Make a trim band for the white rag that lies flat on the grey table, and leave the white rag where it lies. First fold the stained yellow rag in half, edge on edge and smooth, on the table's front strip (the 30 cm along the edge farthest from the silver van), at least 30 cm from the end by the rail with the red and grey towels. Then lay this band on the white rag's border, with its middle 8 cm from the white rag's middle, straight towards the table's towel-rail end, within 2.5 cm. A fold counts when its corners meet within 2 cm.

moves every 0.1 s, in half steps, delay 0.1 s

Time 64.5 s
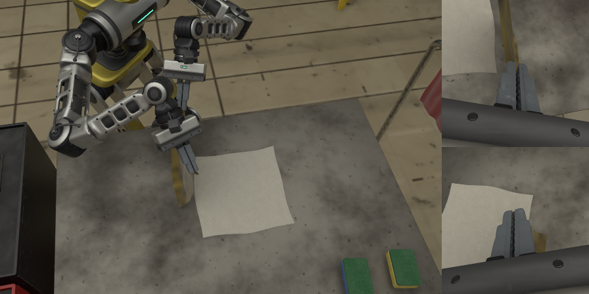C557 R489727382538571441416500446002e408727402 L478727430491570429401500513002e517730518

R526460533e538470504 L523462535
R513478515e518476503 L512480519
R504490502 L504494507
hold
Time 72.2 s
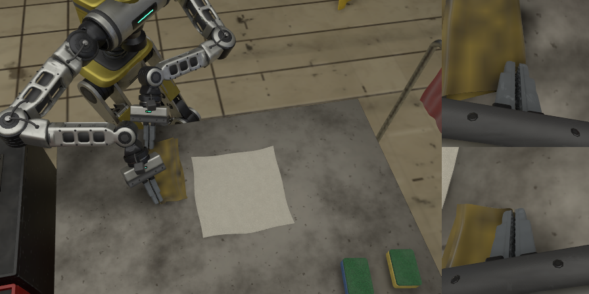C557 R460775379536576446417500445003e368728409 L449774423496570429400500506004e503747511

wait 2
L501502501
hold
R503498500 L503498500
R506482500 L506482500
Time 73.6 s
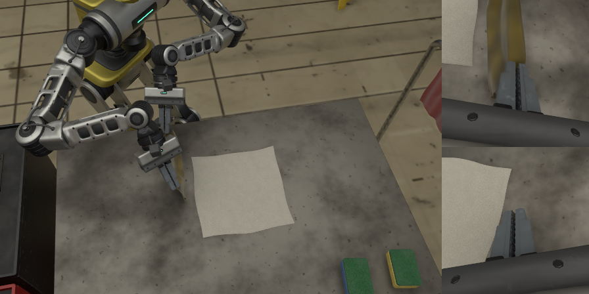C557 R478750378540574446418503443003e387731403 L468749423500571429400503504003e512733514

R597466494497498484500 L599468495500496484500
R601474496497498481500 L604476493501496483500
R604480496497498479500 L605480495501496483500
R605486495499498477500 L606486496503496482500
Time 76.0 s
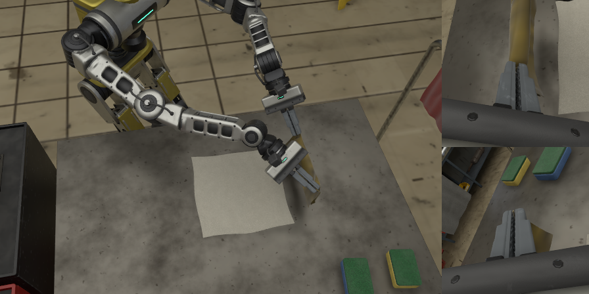C557 R566744373575536445434543439003e457729429 L558745418540562432414550495003e523724525

hold
hold
R480516496500500506500e476510476 L480518496500500506500
R461534492498500510500e453516453 L459536493498500510500
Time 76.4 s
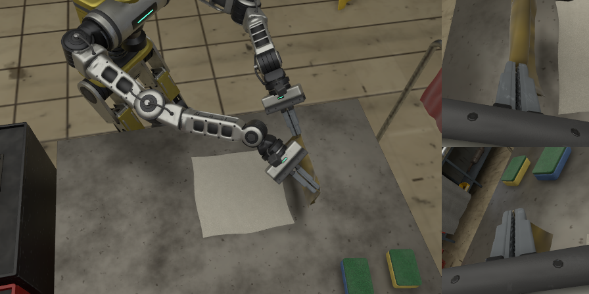C557 R565745373575537445434543439003e457729429 L558745418540562432413549495003e523724525

R448542490498500515500e450522453 L447540491498500515500
R444540491499500520500e451520460 L445534492497500518500
R445532492499500523500e458510468 L444530491497500521500
R447530491497500524500e466504474 L447528491497500524500
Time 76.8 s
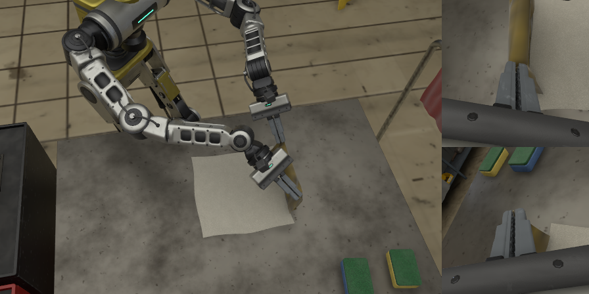C557 R552754371568547444428531438003e445734417 L544754416530566431407536494003e523730525

R454530493497500524500e474498480 L454530493496500525500
R459532493497500524500 L458532495496502522500
R462534494497500524500 L459534493496502522500
R463538495497500524500 L462536494497500524500
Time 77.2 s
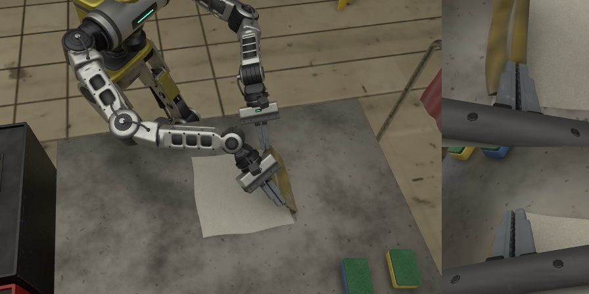C557 R543761370559557442424516438003e439734414 L535762414518568429402518494003e522735525

R465540494499500523500 L465538494497500521500
R468540494499500520500 L468540494497500518500
R471540494499500517500 L469540495496500517500
R473536494499500514515 L475534496496500514515
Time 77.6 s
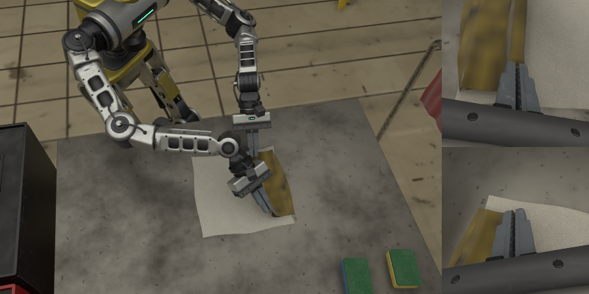C557 R535770368550564442422503437003e437735413 L527770413507568427400503493003e520742525

R483522496498500507500 L483520499
R492504497499500501520 L489504499500500503512
R493492495 L492494499
R493484495 L492486499
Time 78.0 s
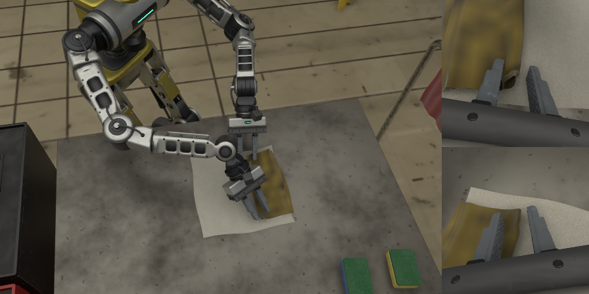C557 R532772368548565441422500437030e435736412 L524772413505568427400500493030e519743525

R492482494 L492482499
R493486493 L492486499
R493500493 L489500499
R491512492501500501503 L486512499500500500503
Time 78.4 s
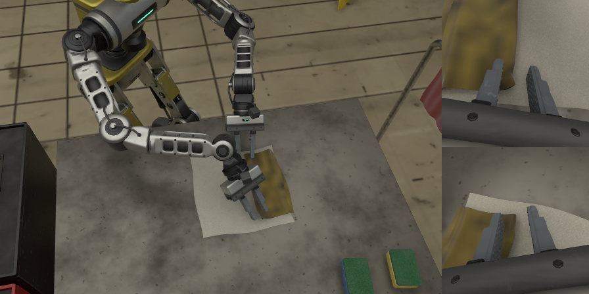C557 R531769366548565441422500437030e434735411 L522769413505568427400500493030e519742524

R489520494 L487518498
R492518494500500500500 L490518498
R496512496 L494512500
hold
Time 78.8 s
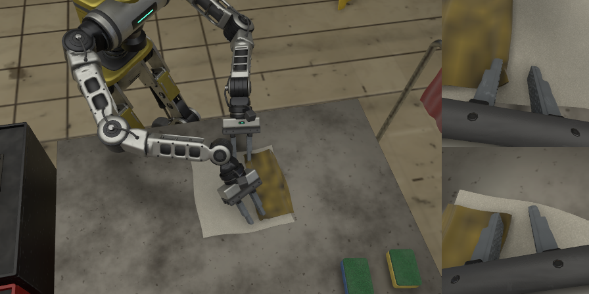C557 R529773365547566441422500437033e433736410 L520773412505568427400500493033e519744524

hold
hold
R497482503500500500503 L500482503500500500503
R494460505500500500510 L498462507500500500510
R490446509 L496448514
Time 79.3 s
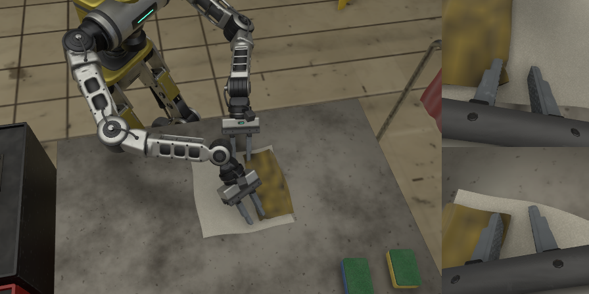C557 R529771365547566441422500437033e431735410 L520771413505568427400500493043e520743525

R487444512500500500520 L496444520501500499511
R480438520501500501500 L497436527
R474428528503500503511 L495428537501500501510
R471430537503500503500 L497428548
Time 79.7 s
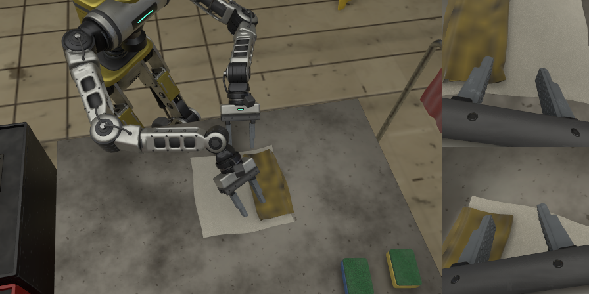C557 R526759368547566441422500437053e429731408 L519759417506568427400501493054e522738527

R468438539504500504506 L498436552503500500506
R472452535505500503500 L497452545
R480468529504500502500 L498468534
R489484515 L500486518
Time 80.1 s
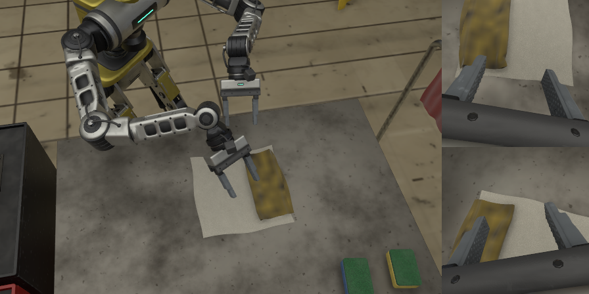C557 R519745377546569444422500437070e424725405 L518744428505569428400500493070e528732535

R496496504501500501500
hold
hold
L517522495494498500495
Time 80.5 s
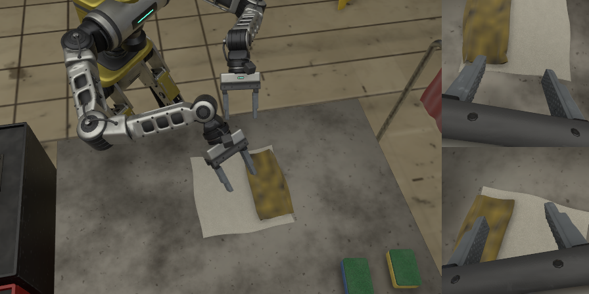C557 R518743378545569444422500437070e424725405 L518743430505569428400500493070e529732535

L536544492490494498487
L551560492489492499500
L556564491486492499492
L556566491483490499500
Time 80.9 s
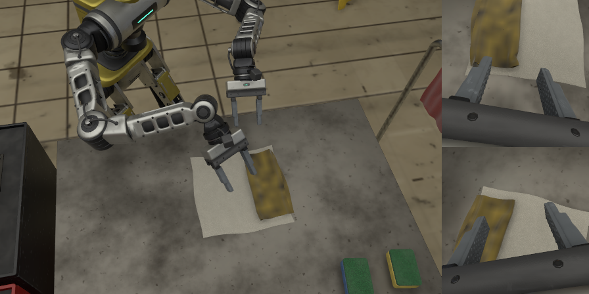C557 R518743378545570444422500437070e424725405 L525752428508565424401500489057e529738538

L554566492483490496495
L547558493486492496500
L537546494489494499500
L521524497
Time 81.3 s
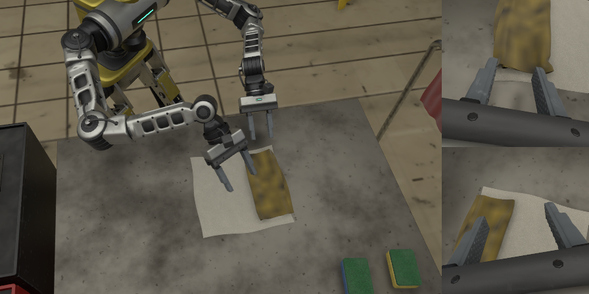C557 R518743378545570444422500437070e424725405 L538767426515555418402500482044e527750543

L507506499499498499500
hold
hold
R519518491497502500493 L492488497501502501500
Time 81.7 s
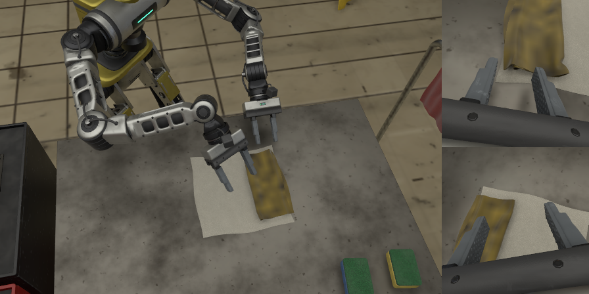C557 R518743378545569444422500437070e424725405 L539769426516553417402500481044e527750543

R537536481496502498483 L484476491504504502497
R544552474496502498500 L473474481507506502500
R543560473496502498489 L463480474510506505497
R537562475496500501500 L458492468514508506500
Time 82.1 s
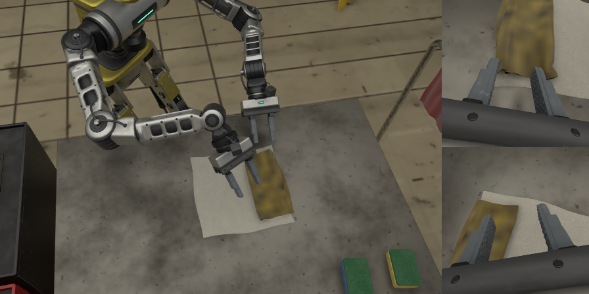C557 R525752374545568442421499438042e431729408 L535764423513557419401499484037e526746538

R530558476496498501493 L455504465515508505497
R521554479 L454516463517508504500
R514548482499498501500 L458524465514508504500
R508538488 L474522477508506503500
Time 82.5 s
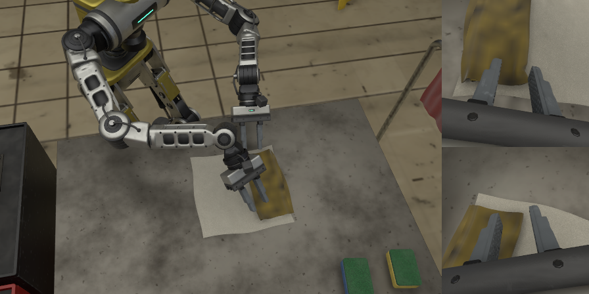C557 R531763369545567441422497438035e435732411 L526766416506565424401497489035e522743529

R505530493 L489522491
R502524496 L497522497
R501522499 L499522499
R501522499 L500522497
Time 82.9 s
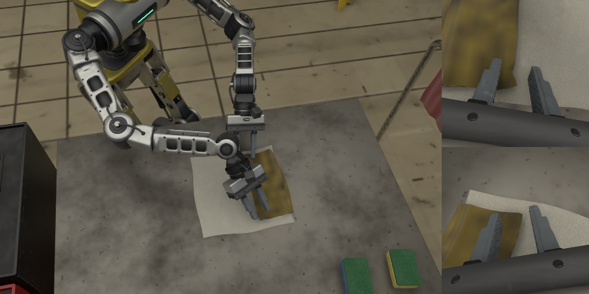C557 R532771367545567441422497437035e437736413 L523771413503568427400496492035e519744525

R501518499 L501520499
R500510500 L501512499
hold
hold
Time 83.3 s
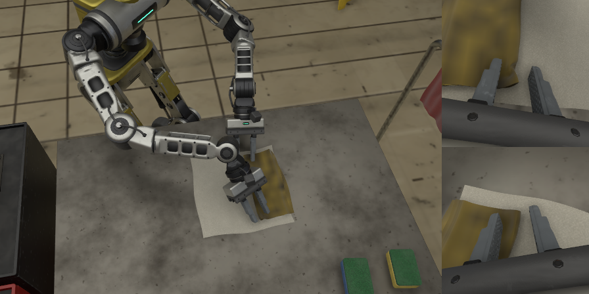C557 R532774367545567441422497437035e437737413 L523774413503568427400496492035e519745525

hold
hold
R501502499
R501504499
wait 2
R504504502500500500491 L506504500501500499491
R505504503500500500483 L508504501501500499484
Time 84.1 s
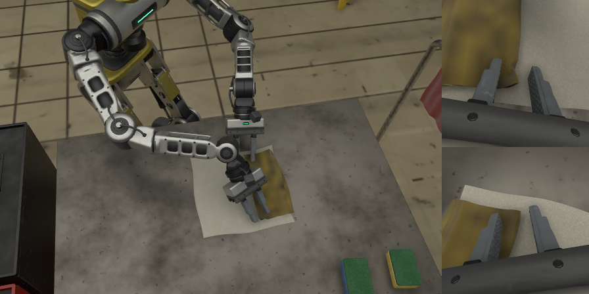C557 R532774367545567441422497437035e437737413 L523774413504568427400496492034e519745525

R507504505 L508504501
R505504503500500503492 L508502501501498501492
R508504503 L511502501
R507504505500500500495 L511502501501500501495
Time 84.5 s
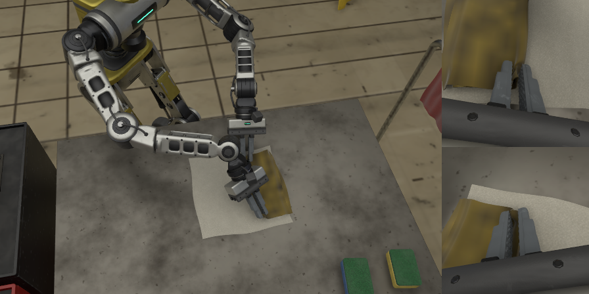C557 R534774368545567440422496437009e439737414 L525774413504568427400497491010e519744524

R507504505500500500495 L508502501500500500495
L506502500500500500500
R504502502
L503500500
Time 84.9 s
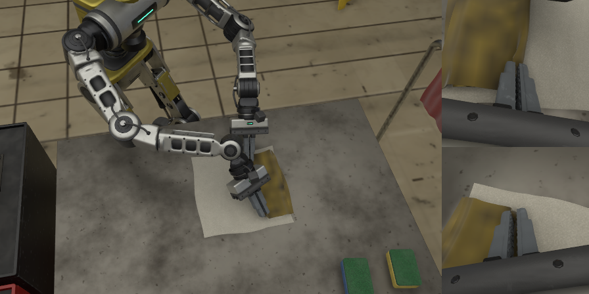C557 R535774369545567440422496437006e440736415 L526774413504568427400496491003e519744525

hold
hold
hold
R503490500 L501490499
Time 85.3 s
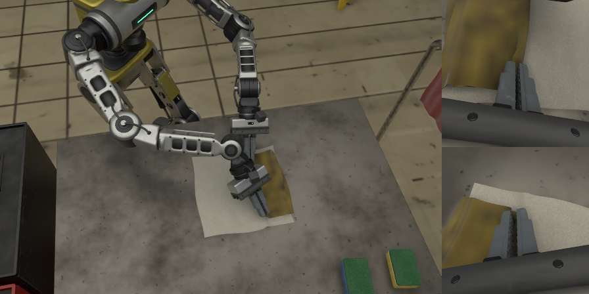C557 R535774369545567440422496437006e440736415 L526774413504568427400496491003e519744525

R503478500501502499500 L504478499499502499500
R504472502 L504474499500502497500
R504474502 L504476502
R503486500501500499500 L501486501
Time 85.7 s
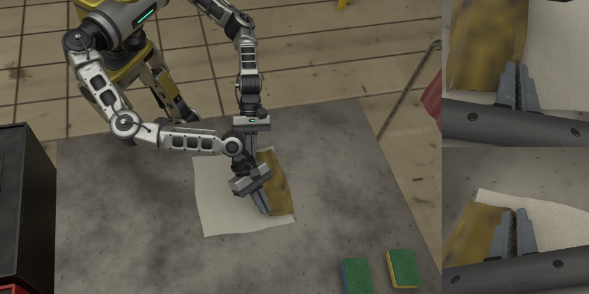C557 R536769369545567440422497438006e441734415 L527769413504568427400498492003e520741524

hold
hold
hold
R497476500500502500500 L497476500499502499500
R493450498501502499500 L493450498500504497500
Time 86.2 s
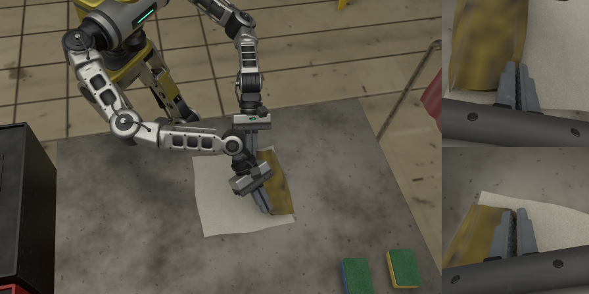C557 R536769369545567441421498438006e440733414 L527768413504568427400498492003e520740524

R485434498503502497500 L485436498500504497500
R476432494503504497500 L476432494500502497500
R469436493500502497500 L466436492
R462442491 L455442492
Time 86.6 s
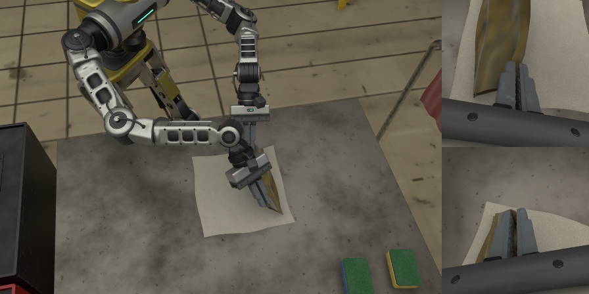C557 R533756369545567441420500440006e438729412 L524756412504568427400500494003e520735523

R459458491497500500500e463482479 L454458490497500500500
R466472492e467486484 L459472491
R480486496e481490490 L476486494
R493496498500500500500e492496497
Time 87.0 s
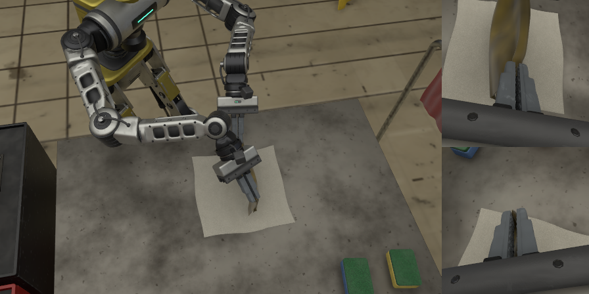C557 R524746367545566440420500440006e429725407 L514745410504567426400500494003e519730519

hold
hold
hold
hold
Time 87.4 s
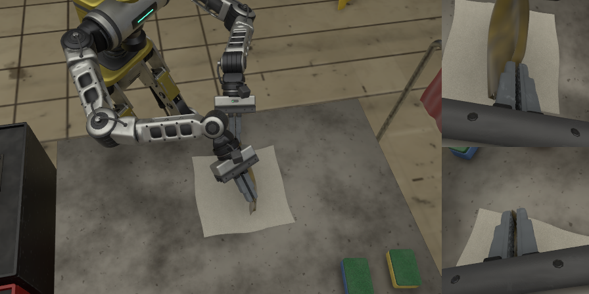C557 R524745367545566440420500440006e429725407 L514745410504567426400500494003e519729519

hold
R503498500
hold
hold
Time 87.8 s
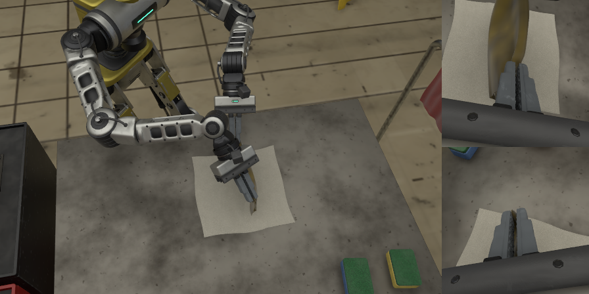C557 R524745367545566440420500440006e429724407 L514745410504567426400500494003e519729519

hold
hold
hold
hold
